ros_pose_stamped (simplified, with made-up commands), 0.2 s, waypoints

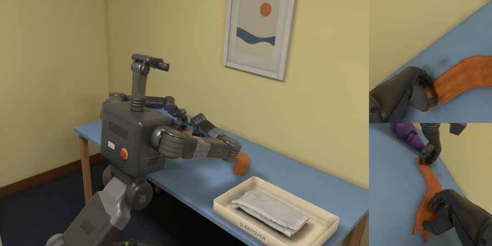R 518 96 802, 0 0 -100, 77 64 0, 39, tips 15 20 124, 21 74 125, 4 74 125, -12 75 121, -28 77 109. L 604 312 802, 0 0 -100, -99 -12 0, 33, tips 15 -23 124, 21 -71 125, 4 -71 125, -13 -72 122, -28 -73 109. Base. Camera -794 -1153 1721, 64 66 -40, 73 -69 3
right_pose: {position: {x: 0.5177, y: 0.0959, z: 0.8016}, orientation: {x: -0.425, y: -0.905, z: 0.002, w: 0.001}}
right_gripper: {position: 0.0394}
right_thumb: {thumb_x: 0.0152, thumb_y: 0.0200, thumb_z: 0.1244}
right_index: {index_x: 0.0210, index_y: 0.0745, index_z: 0.1250}
right_middle: {middle_x: 0.0039, middle_y: 0.0743, middle_z: 0.1253}
right_ring: {ring_x: -0.0123, ring_y: 0.0748, ring_z: 0.1215}
right_little: {little_x: -0.0279, little_y: 0.0767, little_z: 0.1095}
left_pose: {position: {x: 0.6036, y: 0.3124, z: 0.8022}, orientation: {x: 0.748, y: -0.664, z: 0.000, w: 0.002}}
left_gripper: {position: 0.0327}
left_thumb: {thumb_x: 0.0152, thumb_y: -0.0229, thumb_z: 0.1244}
left_index: {index_x: 0.0210, index_y: -0.0706, index_z: 0.1252}
left_middle: {middle_x: 0.0040, middle_y: -0.0706, middle_z: 0.1249}
left_ring: {ring_x: -0.0129, ring_y: -0.0720, ring_z: 0.1220}
left_little: {little_x: -0.0279, little_y: -0.0734, little_z: 0.1091}
base: {forward: 0.0000, left: 0.0000, turn_left: 0.000}

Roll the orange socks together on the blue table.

right_pose: {position: {x: 0.5180, y: 0.0961, z: 0.7983}, orientation: {x: -0.425, y: -0.905, z: 0.001, w: 0.000}}
right_gripper: {position: 0.0391}
right_thumb: {thumb_x: 0.0153, thumb_y: 0.0197, thumb_z: 0.1244}
right_middle: {middle_x: 0.0040, middle_y: 0.0740, middle_z: 0.1253}
right_ring: {ring_x: -0.0123, ring_y: 0.0749, ring_z: 0.1215}
right_little: {little_x: -0.0279, little_y: 0.0769, little_z: 0.1094}
left_pose: {position: {x: 0.6038, y: 0.3125, z: 0.7987}, orientation: {x: 0.748, y: -0.664, z: 0.000, w: 0.002}}
left_gripper: {position: 0.0332}
left_thumb: {thumb_x: 0.0155, thumb_y: -0.0223, thumb_z: 0.1240}
left_index: {index_x: 0.0210, index_y: -0.0708, index_z: 0.1252}
left_middle: {middle_x: 0.0040, middle_y: -0.0708, middle_z: 0.1250}
left_ring: {ring_x: -0.0129, ring_y: -0.0728, ring_z: 0.1220}
left_little: {little_x: -0.0278, little_y: -0.0740, little_z: 0.1090}
base: {forward: -0.0001, left: -0.0002, turn_left: 0.000}
